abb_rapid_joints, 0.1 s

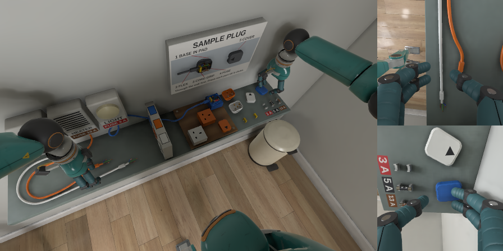R joints 75 62 -68 60 86 -81 3, 569 -433 39, 3 -7 -100, 98 18 2, 35, tips 0 -27 145, 12 26 147, -12 26 146. L joints 110 69 -121 101 -69 59 44, 438 296 51, -9 -1 -100, 99 6 -9, 30, tips 0 24 146, 12 -23 147, -12 -23 147. Torso joints 482. Base. Camera 212 94 633, 43 -21 -88, -35 -93 5
T_ROB_R: MoveAbsJ [74.6,62.2,-68.0,59.7,85.9,-81.4,2.8], vmax, fine, tool0;
T_ROB_R: g_MoveTo 35.4;
T_ROB_R: Set_thumb [0.0,-26.8,145.2];
T_ROB_R: Set_index [11.5,25.7,146.6];
T_ROB_R: Set_middle [-11.5,25.8,146.3];
T_ROB_L: MoveAbsJ [110.1,69.1,-121.4,101.2,-68.6,58.6,43.6], vmax, fine, tool0;
T_ROB_L: g_MoveTo 29.8;
T_ROB_L: Set_thumb [0.0,24.0,145.6];
T_ROB_L: Set_index [11.5,-23.2,146.8];
T_ROB_L: Set_middle [-11.5,-22.6,146.9];
Set_torso [482.2];
Set_base [0.0,0.0,0.0];

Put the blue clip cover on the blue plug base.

T_ROB_R: MoveAbsJ [74.3,61.9,-68.0,59.4,85.8,-81.1,2.7], vmax, fine, tool0;
T_ROB_R: g_MoveTo 36.0;
T_ROB_R: Set_thumb [0.0,-27.1,145.3];
T_ROB_R: Set_index [11.5,26.1,146.7];
T_ROB_R: Set_middle [-11.5,26.2,146.4];
T_ROB_L: g_MoveTo 30.3;
T_ROB_L: Set_thumb [0.0,23.7,145.9];
T_ROB_L: Set_index [11.5,-23.3,146.8];
T_ROB_L: Set_middle [-11.5,-23.4,146.9];
